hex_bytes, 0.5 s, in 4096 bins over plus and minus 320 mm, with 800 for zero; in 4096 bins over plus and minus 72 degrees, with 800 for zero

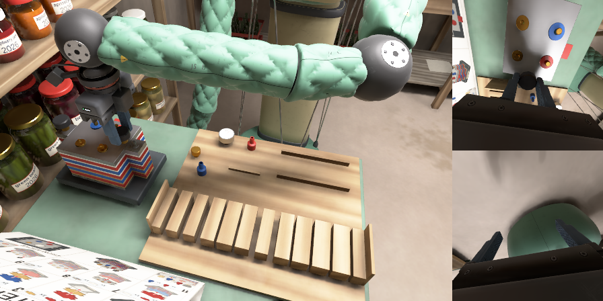R -107 1243 957, 45 87 20, -10 -18 98, 110. L -224 440 452, 0 100 0, 32 0 95, 34. Base. Camera 1441, 0 74 67, 100 1 0

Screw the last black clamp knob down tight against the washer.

7FE8017FF80080080000076E8067CB800800800BE7800800800
